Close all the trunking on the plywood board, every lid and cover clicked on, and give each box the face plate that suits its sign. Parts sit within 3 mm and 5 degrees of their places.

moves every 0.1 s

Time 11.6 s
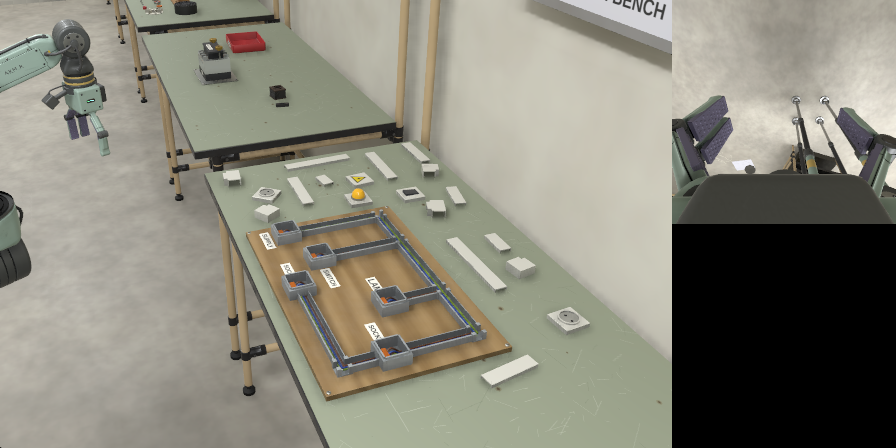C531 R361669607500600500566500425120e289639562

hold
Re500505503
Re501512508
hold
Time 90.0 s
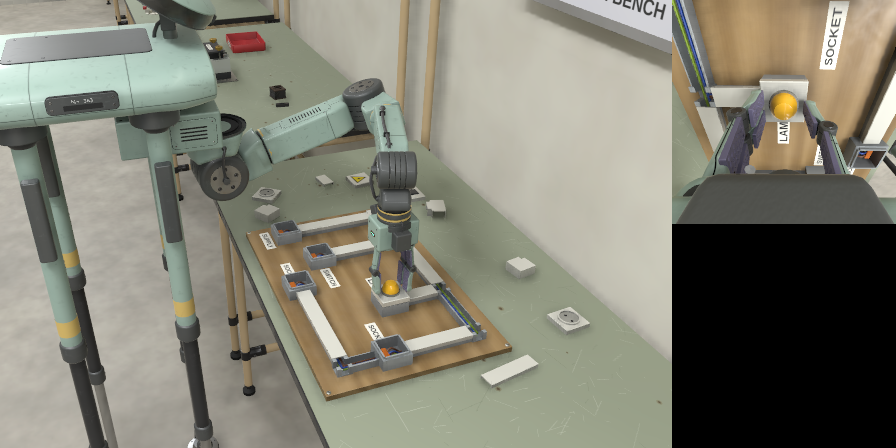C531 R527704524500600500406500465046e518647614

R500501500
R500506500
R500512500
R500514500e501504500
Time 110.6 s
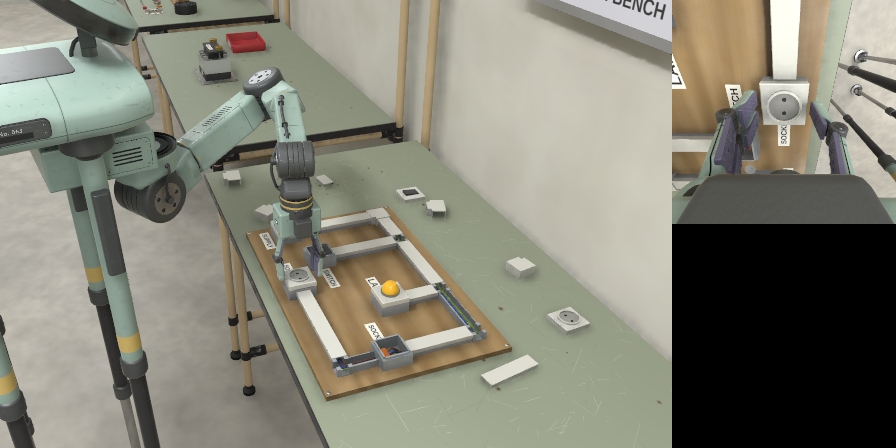C531 R481705538500600500406500465061e461645626

hold
R500499500
R500500500500500500485
hold
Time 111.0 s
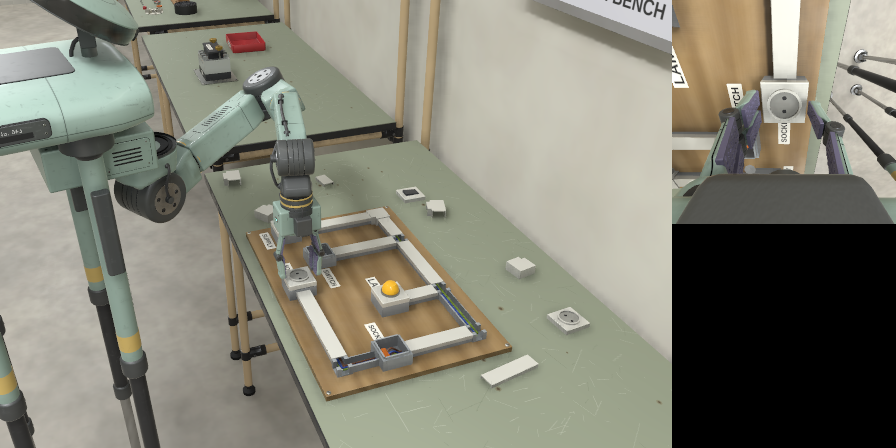C531 R481704538500600500406500465055e461644626

hold
hold
R500501500
R500506500
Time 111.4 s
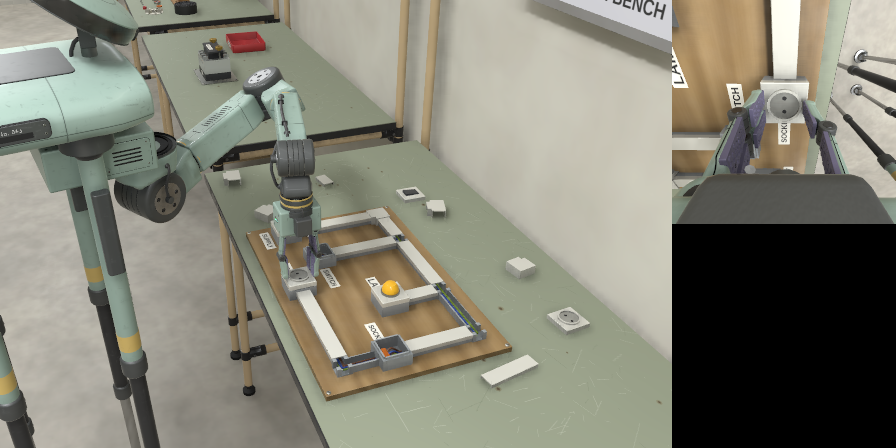C531 R481705538500600500406500465046e461644626

R500512500
R500513500
R500515500
R500516501500500501497
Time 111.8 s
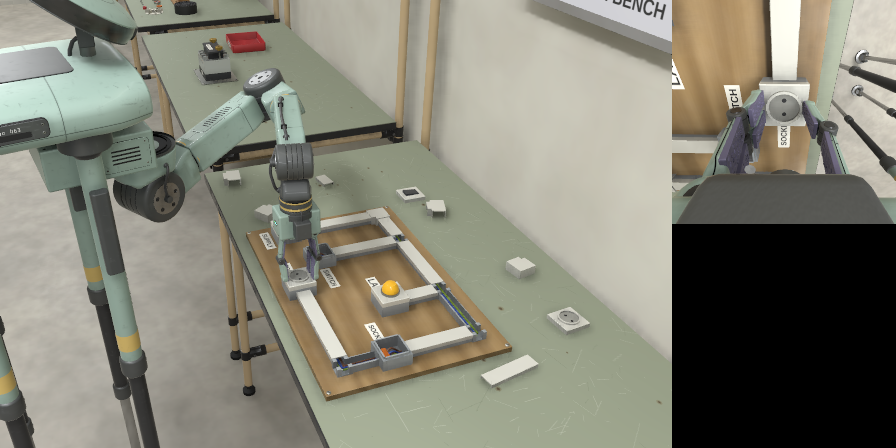C531 R480707538501600500406500465048e462646626

hold
hold
R500515500500500501490
R500515500500500500490e500502501
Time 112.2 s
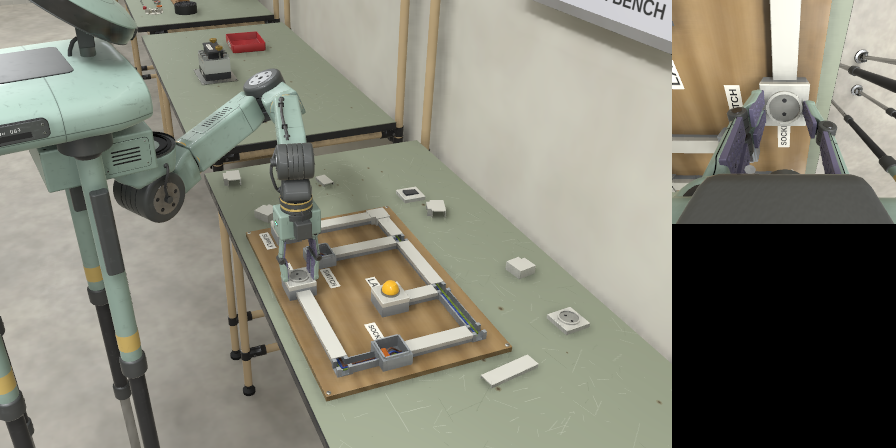C531 R481706538500600500406500465046e462646626

R500515500500500500490
R500515501500500501510
R501516501
R501510501500500501507
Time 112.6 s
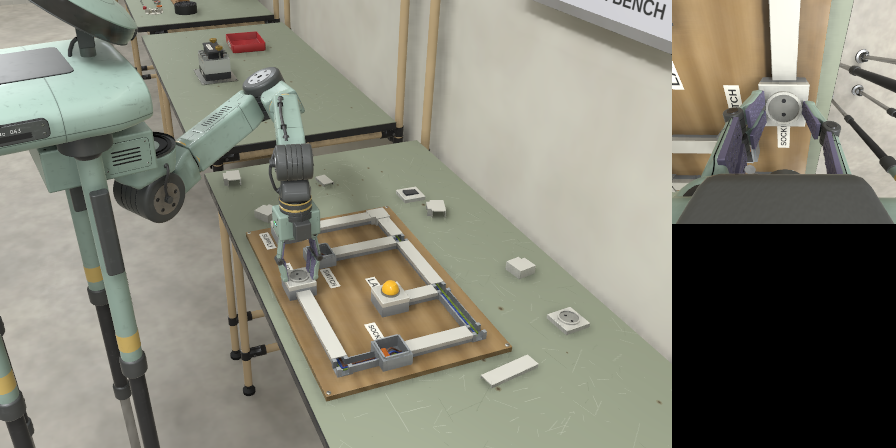C531 R480707537501600500406501465054e462645626

R501499501
R499487510
R496477526
R493479542500501500505e461502531
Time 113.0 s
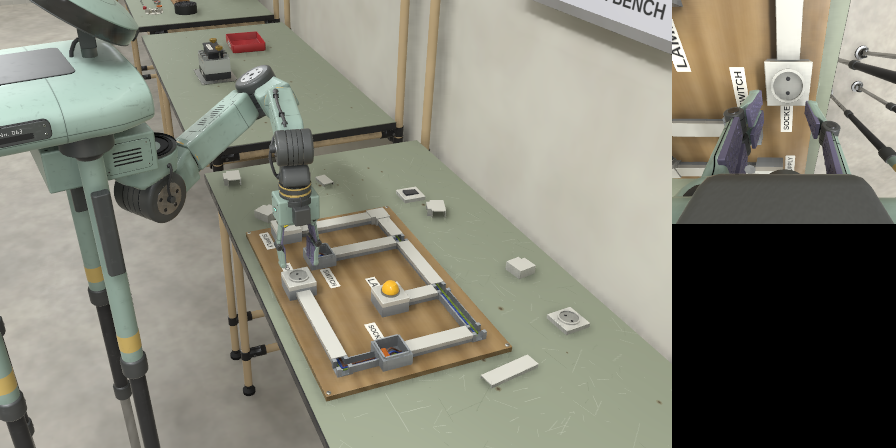C531 R479700545500600500406500466051e457645630

R491490552500502500500e451512538
R488498558e445521538
R486500559500502501500e443525533
R486500559e434512526
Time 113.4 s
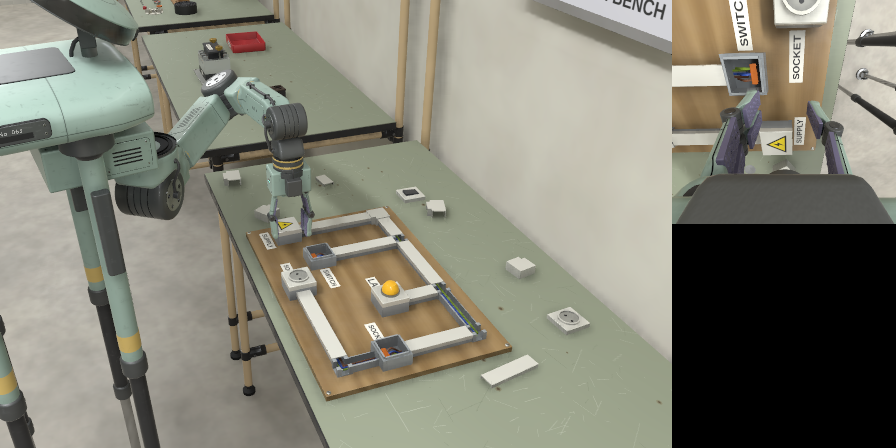C531 R474699570500600499405499468056e434653646

R484501560501502500500e428507519
R482500558e427502511
R481500557501501500500e430500503
R480500558501501501500e430494496
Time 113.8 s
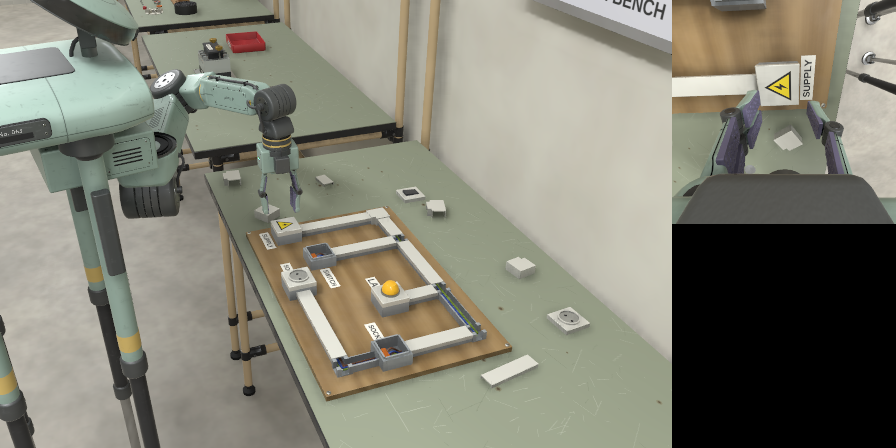C531 R467699596500600499405500470056e401655652

R479501556501502501500e434494491
R477500557e438497487
R475500555501502500500e445497483
R474500555e450497481
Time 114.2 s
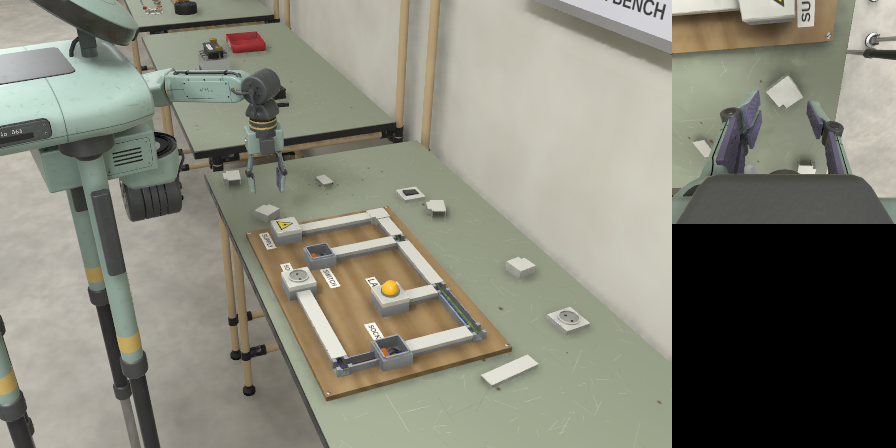C531 R456699621500600499404500473056e374654647

R473500554501501500500e458502482
R472501553e463495479
R470500553501502500500e467497480
R469500550e475505485
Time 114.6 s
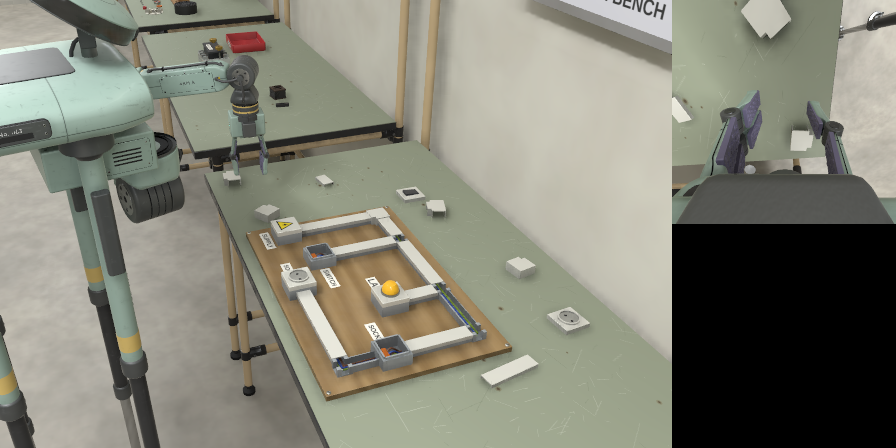C531 R445699641500600499403500475056e356654638

R468502550500501501500e478503486
R468509548500501501500e480495484
R471517541501502500500e484502488
R479521529e489511494
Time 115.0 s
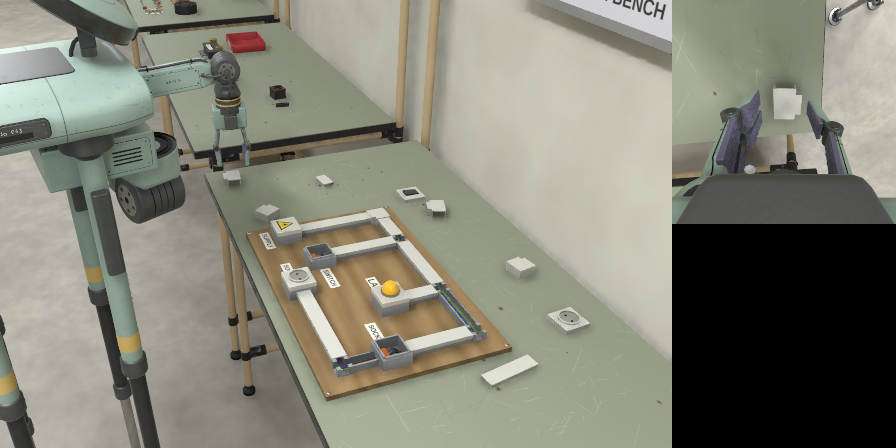C531 R430704663500600499403500477056e348655632

R491521514
R499515503
R501507499
hold
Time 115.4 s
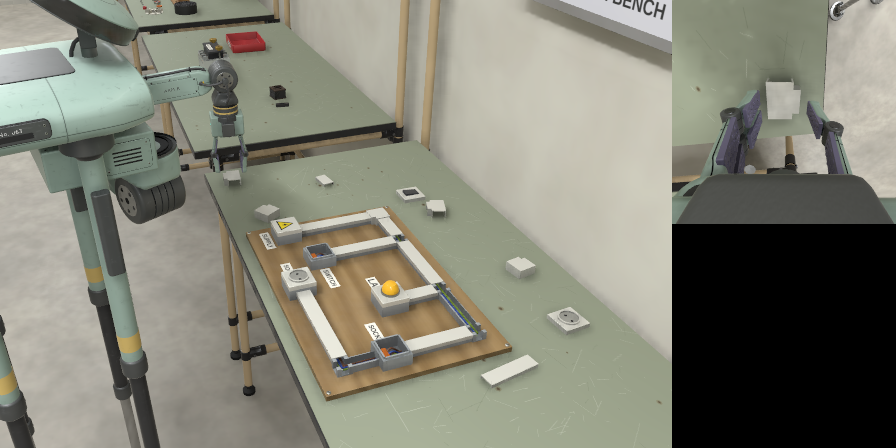C531 R429709665500600499403500477056e346659632

hold
hold
R501505500
R501510501
R501510501
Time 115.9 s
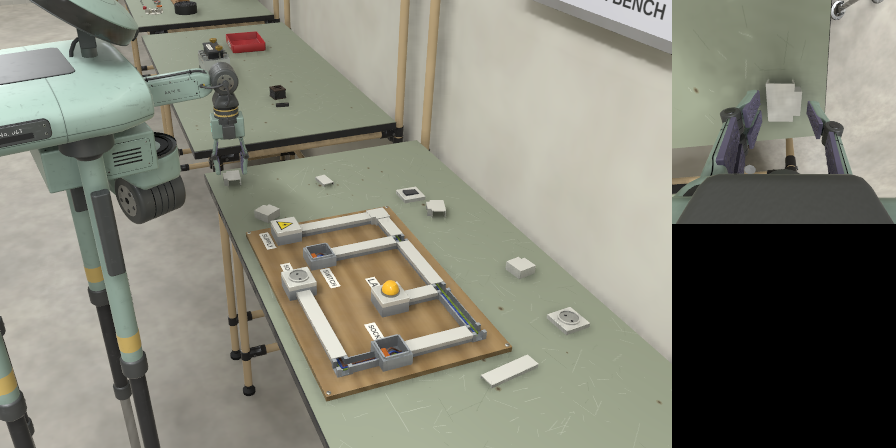C531 R430711665500600500403500477056e346660632

R500507500501500500495
R500504500
R500502500500500500477
R500501500
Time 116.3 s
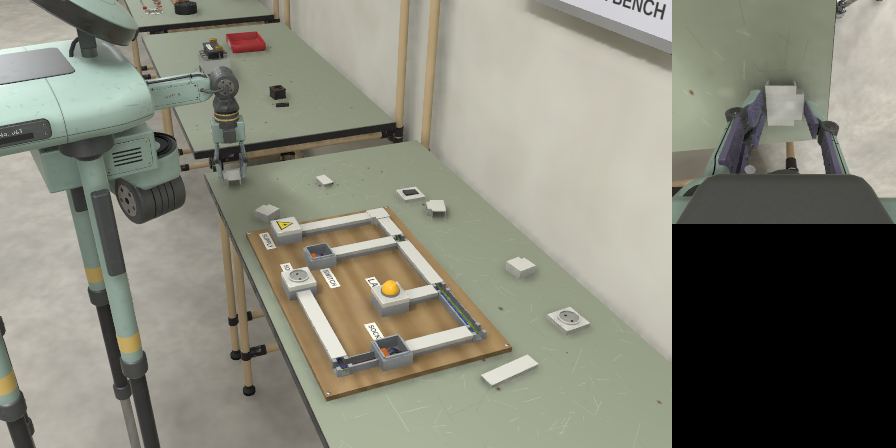C531 R430714665500600500403500477045e346661632

hold
hold
hold
hold
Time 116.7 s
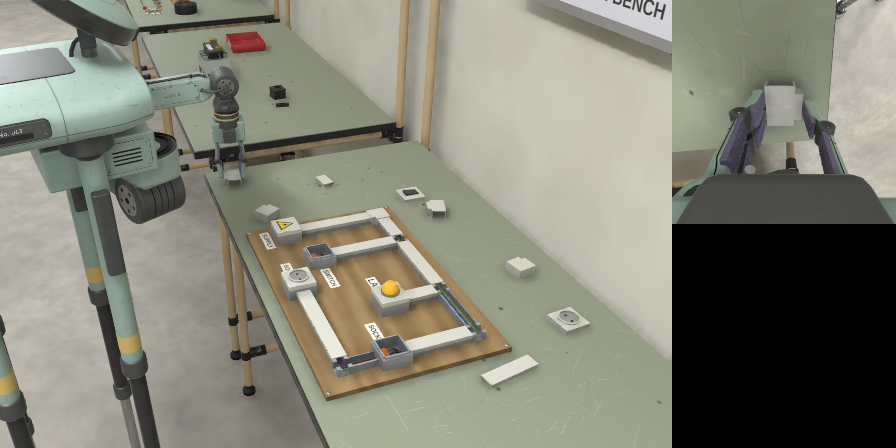C531 R430714665500600500403500477044e346661632

R500499500
R502491498
R507482495e505486501
R519476485500499500500
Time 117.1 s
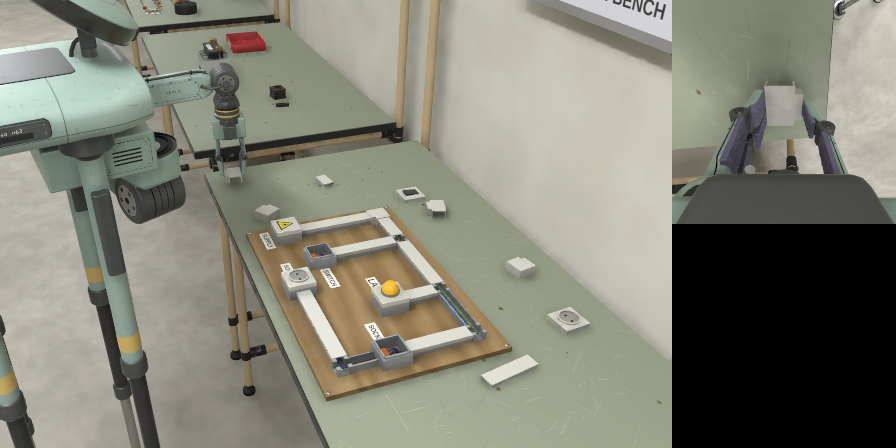C531 R431710664500600500403500477043e347658633

R533475474
R542484468500499500500e529483516
R546493465499498500500e535484518
R547499464499498500500e538488519
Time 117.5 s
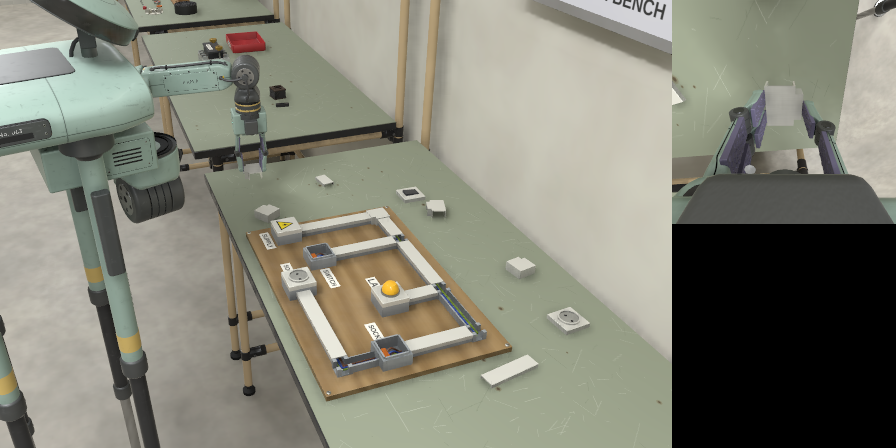C531 R448702651500600500403500475043e359651639

R547501463e541489518
R547500464500499499500e544489516
R546500464500498499500e547489513
R546500464e550489510
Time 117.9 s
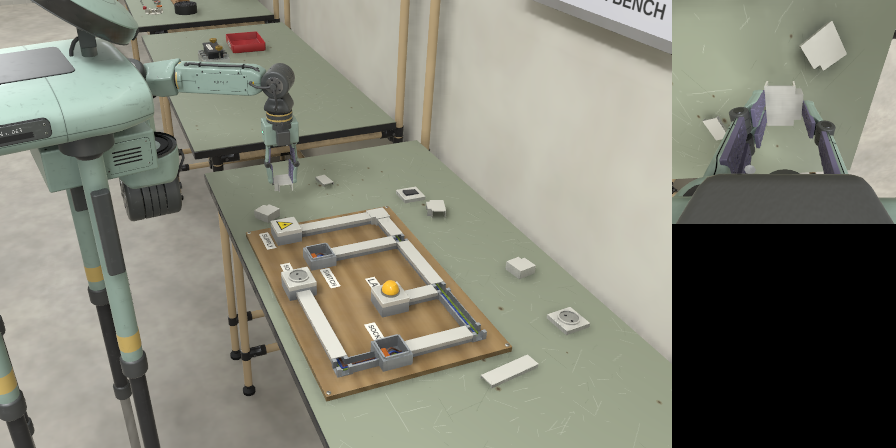C531 R468702635499600500404500473043e379645646

R548500463499499499500e556501512
R548500463499498499500e558509511
R547501464
R546500464500498500500
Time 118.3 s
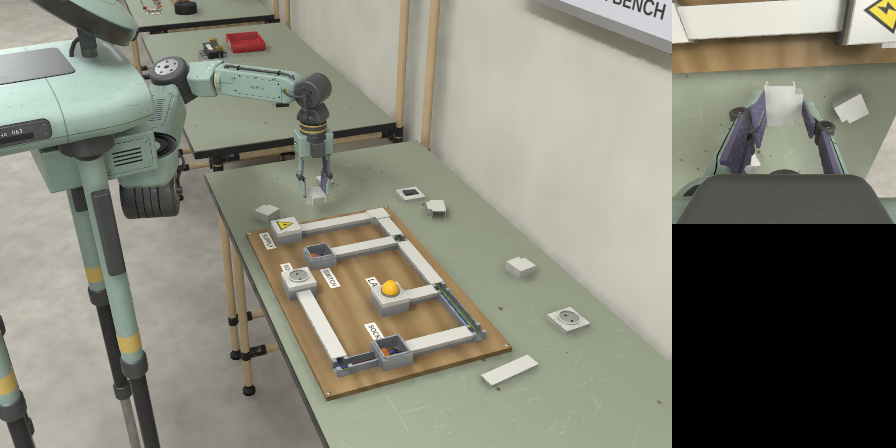C531 R489702618499600500404499471043e405646649

R546499464e557493492
R546500464500499499500e555493488
R547500464500499499500e555496485
R547500464500498499500e556509485
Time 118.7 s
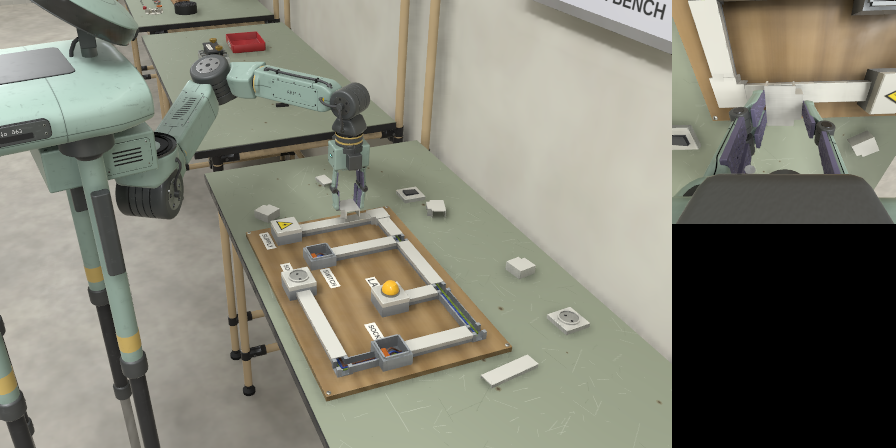C531 R509702602499600500405499468043e430643644

R547500464e556515482
R547501464500499499500e553510476
R544501466500498499500e546504473
R534501474e534502477
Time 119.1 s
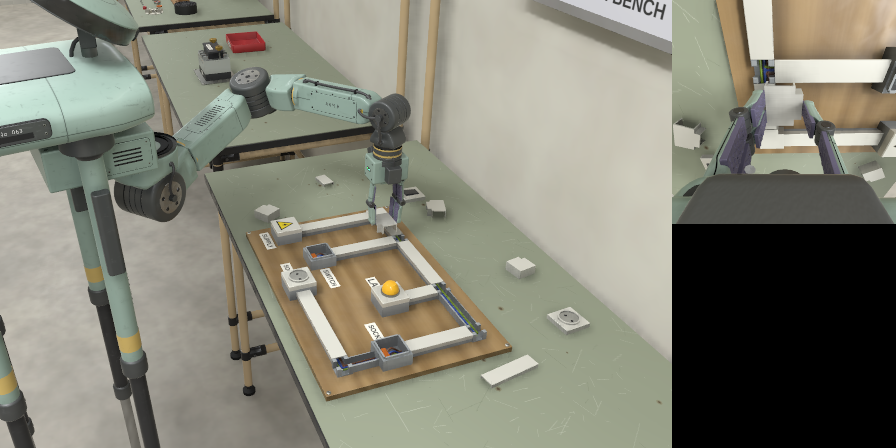C531 R530702585499600500406499466043e454648634

R523503484e521503485
R512505493e510503493
R503507498
hold
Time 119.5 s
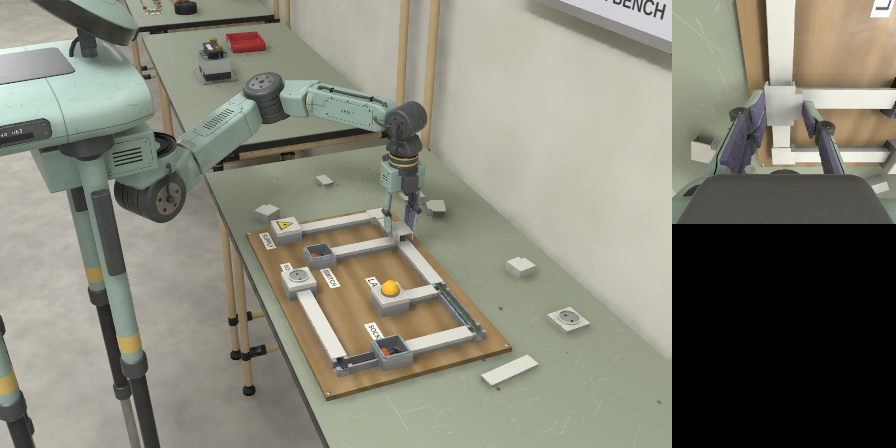C531 R536705581500600500406499465043e460649629

hold
hold
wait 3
R500500501
hold
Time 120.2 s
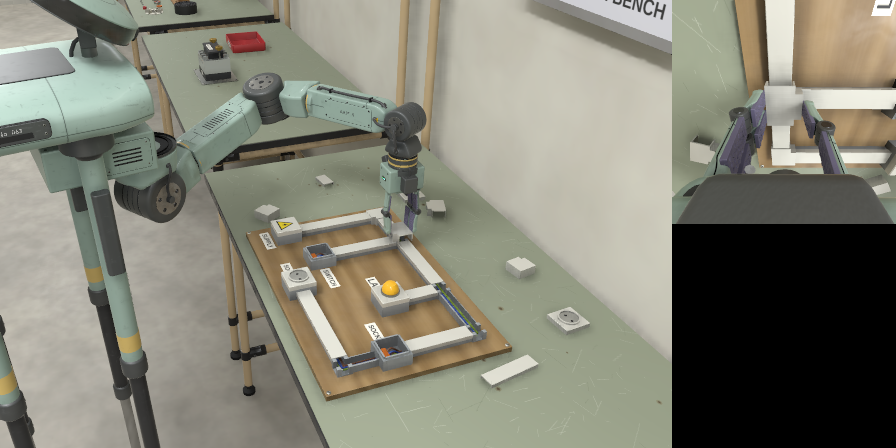C531 R536705581500600500406500466043e460649630

hold
hold
R500502499
R500505499501500500500
R500506499
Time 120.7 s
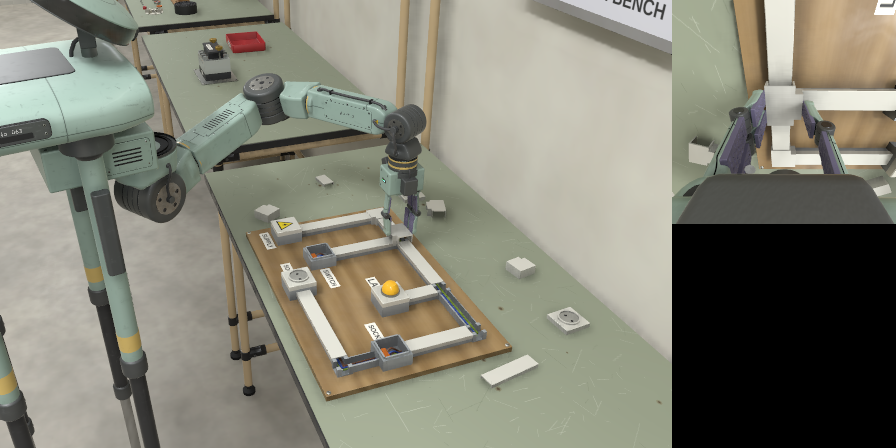C531 R536706581500600500406500466043e460650629

R500507500
R500509500
R500511500500500500510
R500507500500500500509
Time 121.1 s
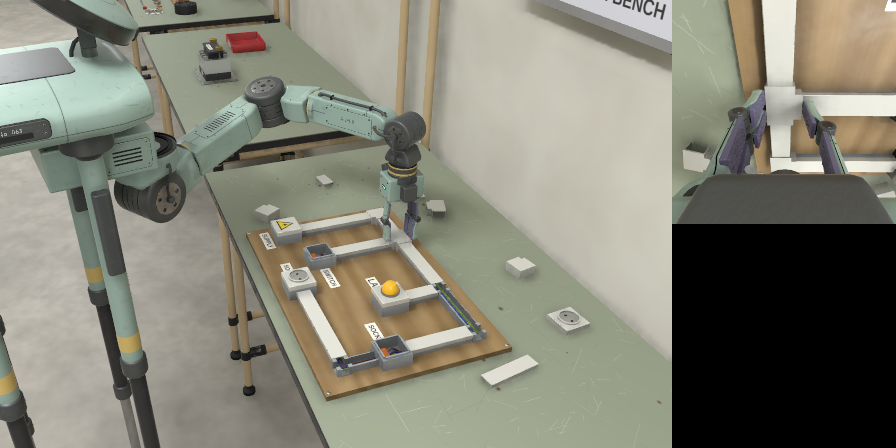C531 R536710581500600501406500466045e460652630

hold
hold
hold
R501496501
R502493501500499500474
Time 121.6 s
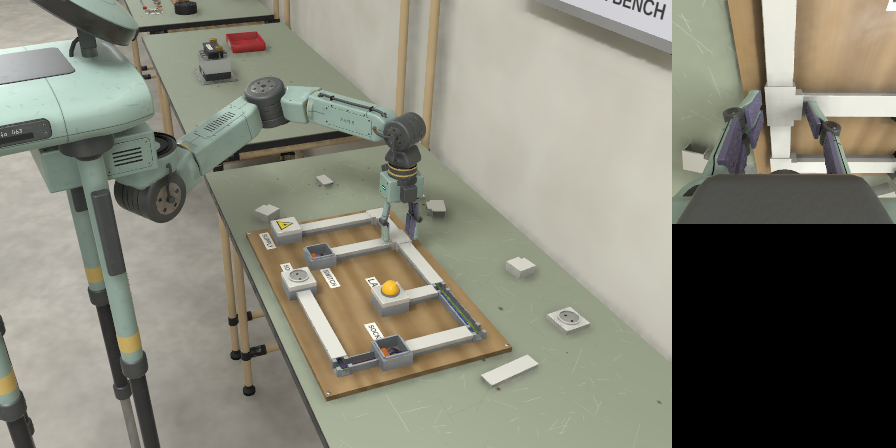C531 R536710581500600501406500466053e460652630

R501494501
hold
hold
hold
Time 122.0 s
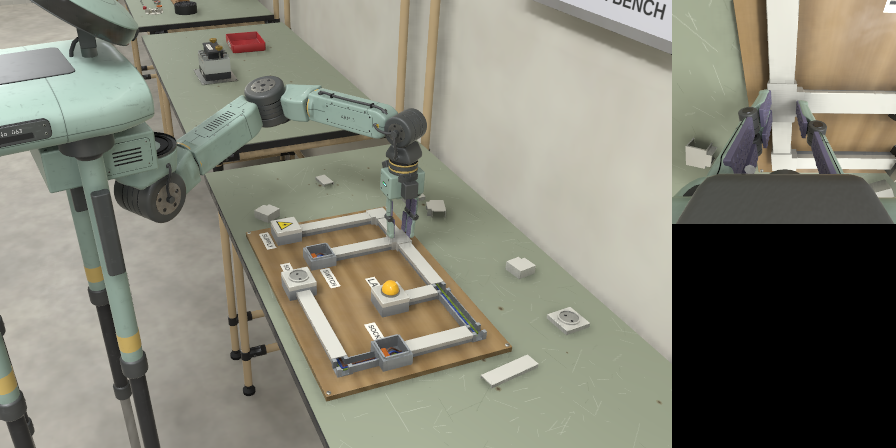C531 R536708581500600501406500465026e460651630

hold
R500501500
R500506500
R500511500e500502501
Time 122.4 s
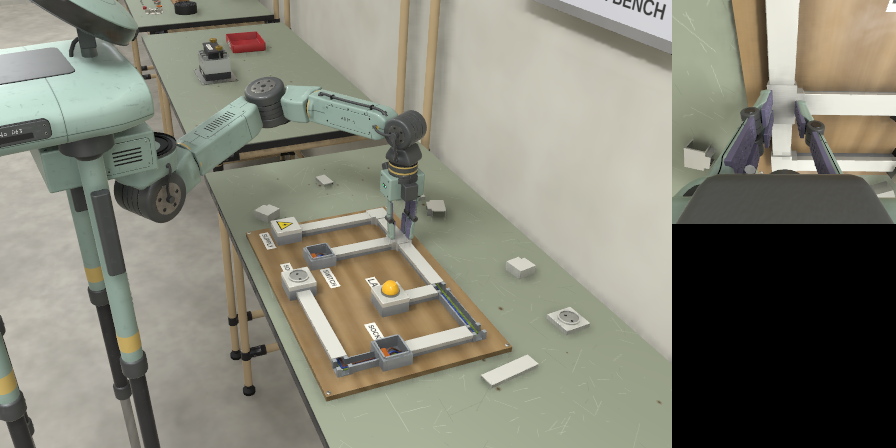C531 R536710581500600500406500465027e460652630

R500514500e500503501
R500516500
R500517500
hold
hold
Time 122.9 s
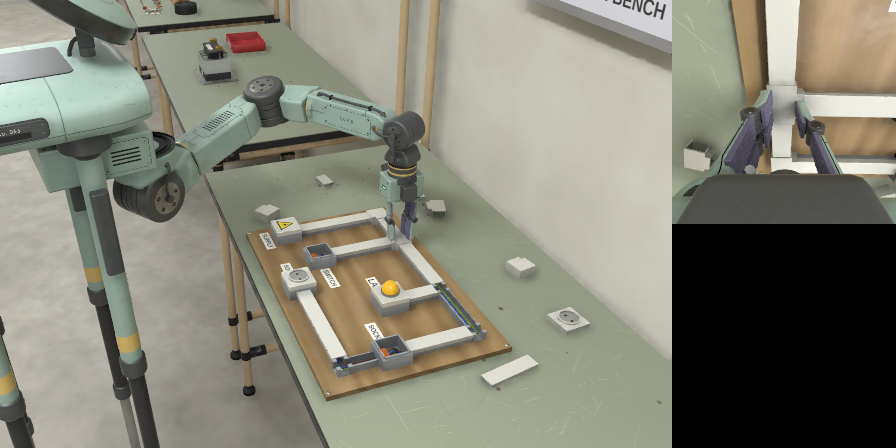C531 R536710581501600501406501465027e460651630

R500507501500500501505
R499497502
R494485512
R488475524500499500512e480487511
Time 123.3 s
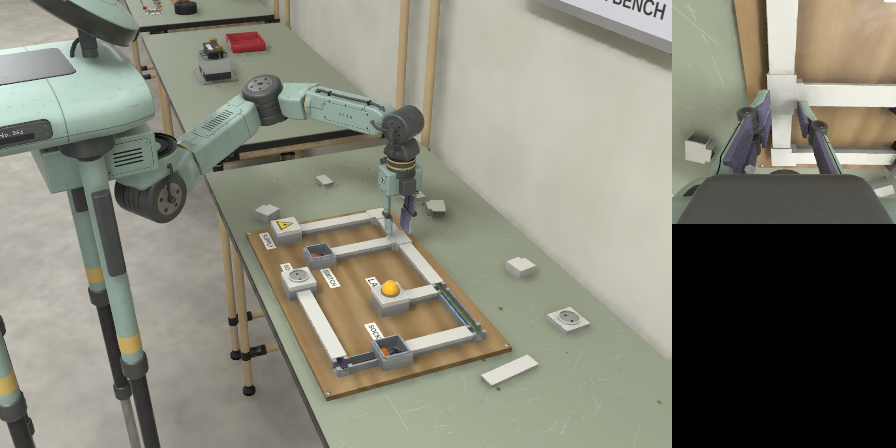C531 R534706585500600501406500465033e458651631

R480481536499498500500e470489518
R475494546499497500500e464497523
R473500552500497501500e459501524
R472500553500497501500e460502521
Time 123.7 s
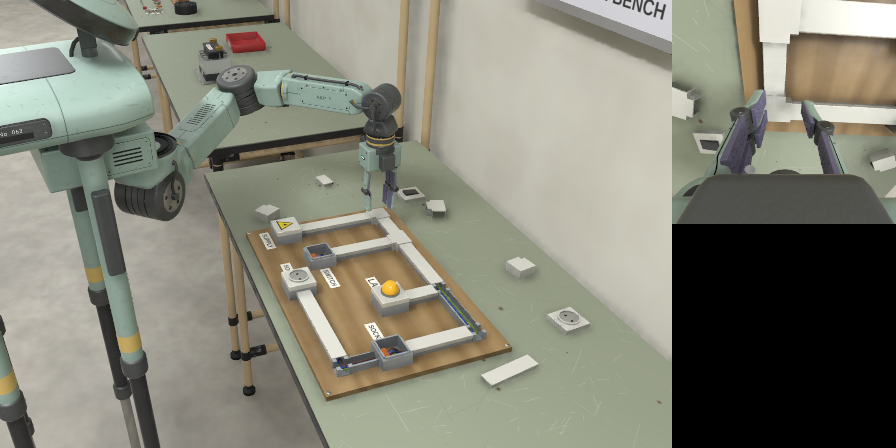C531 R523702605500600500408500461042e443648640

R472500551500497500500e461503518
R472501552500497500500e461502515
R473501551500497501500
R473500551500497501500
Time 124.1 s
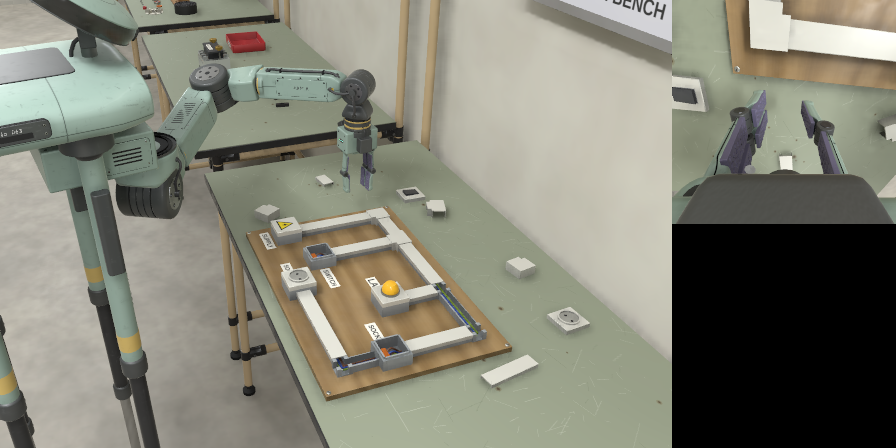C531 R511702628500600499410500456042e425650648

R473500551501497500500e467503508
R472500553501497500500e467502506
R473501551500497501500e471503504
R473504551500497501500e474505503
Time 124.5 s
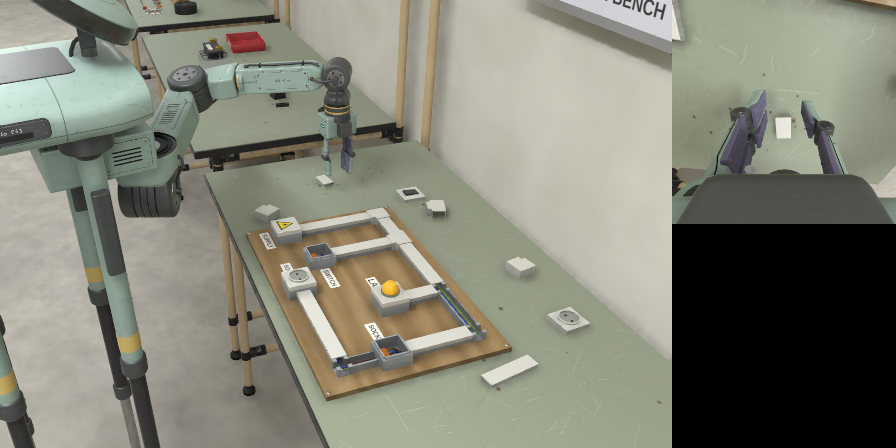C531 R499703651500600499412500452042e411652651

R475510547500497500500e477508503
R479516539e482510503
R487518524501499500500
R497517507
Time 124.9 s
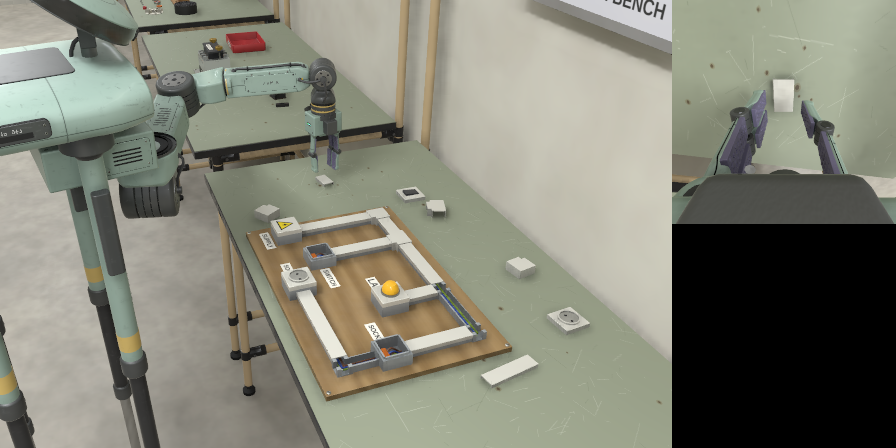C531 R492709665500600499413500450042e403656652

R501511500
hold
hold
hold
hold
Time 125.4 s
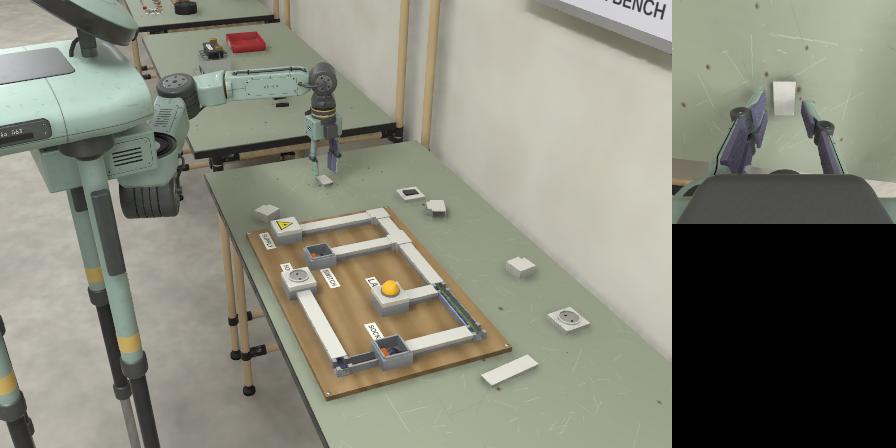C531 R492711665500600500413500450042e403657652

R500508499
R501515499
R501516499
R500511500500500500495
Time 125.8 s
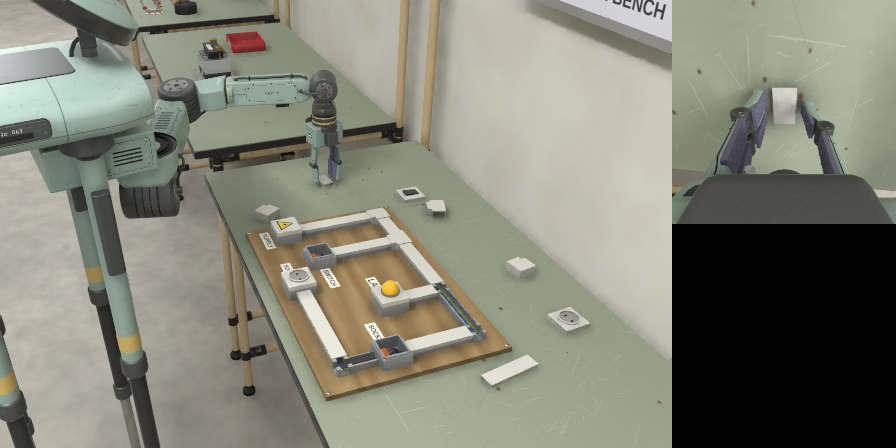C531 R493717665500600500413500450042e403660653

R500506500
R500503500500500500477
hold
hold
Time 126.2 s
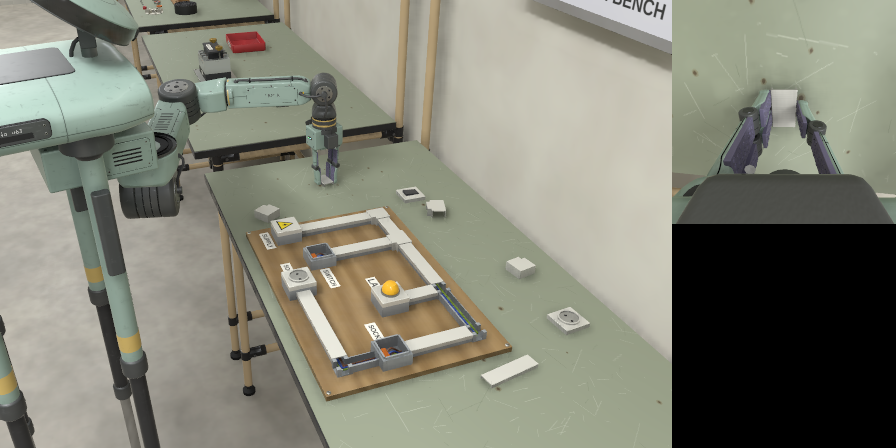C531 R493718665500600500413500450029e403661653

hold
hold
hold
R500498500
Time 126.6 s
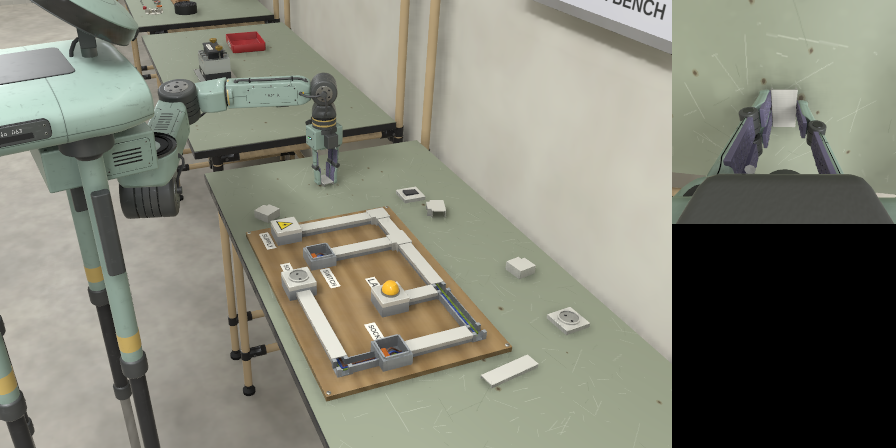C531 R493718665500600500413500450029e403661653

R500490498500499500500e502492499
R501480493500498500500e500485497
R503471476500495500500
R504469458500491500500
